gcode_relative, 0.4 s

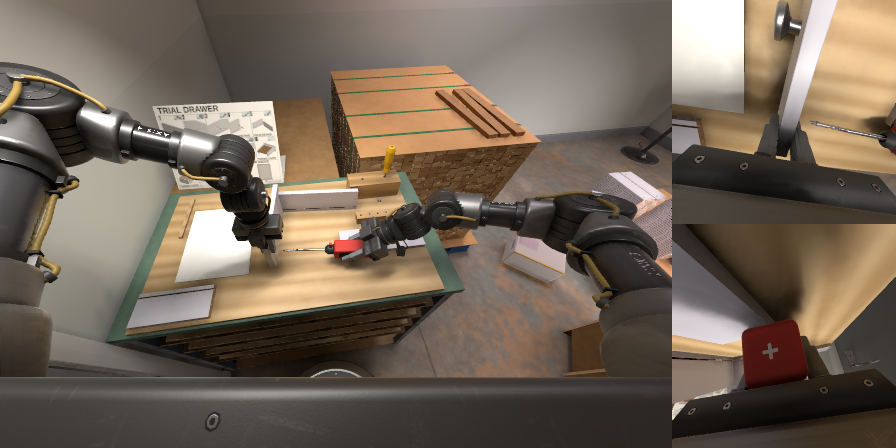R 472 -32 940, -4 77 -63, -100 -4 1, 42. L 459 190 975, -1 0 -100, 6 -100 0, 16. Base. Head 0 52. Camera 126 -1 1515, 61 0 -79, 0 -100 0

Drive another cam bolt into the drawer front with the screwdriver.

T1 G91 G1 X-0.7 Y14.1 Z-1.8 A0.2 B-0.3 C0.2 S31.8
T2 G91 G1 X0.0 Y0.0 Z0.0 A0.0 B0.0 C0.0 S0.4
